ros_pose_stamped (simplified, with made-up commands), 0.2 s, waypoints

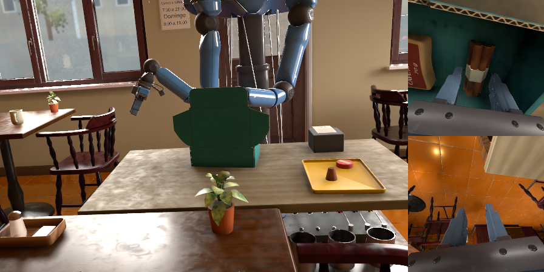R 208 -576 172, 16 -44 -88, 94 34 0, 34. L 488 -102 36, 17 -4 -99, 19 98 0, 49. Base. Camera 1871 -120 484, -96 -8 -26, -6 100 -7
right_pose: {position: {x: 0.2082, y: -0.5758, z: 0.1719}, orientation: {x: 0.555, y: 0.795, z: -0.141, w: 0.198}}
right_gripper: {position: 0.0338}
left_pose: {position: {x: 0.4879, y: -0.1021, z: 0.0362}, orientation: {x: 0.096, y: 0.992, z: -0.009, w: 0.086}}
left_gripper: {position: 0.0486}
base: {forward: 0.0000, left: 0.0000, turn_left: 0.000}

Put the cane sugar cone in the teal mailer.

right_pose: {position: {x: 0.2081, y: -0.5758, z: 0.1718}, orientation: {x: 0.555, y: 0.795, z: -0.141, w: 0.199}}
left_pose: {position: {x: 0.4886, y: -0.0991, z: 0.0855}, orientation: {x: 0.094, y: 0.992, z: -0.009, w: 0.086}}
base: {forward: 0.0000, left: 0.0001, turn_left: 0.000}
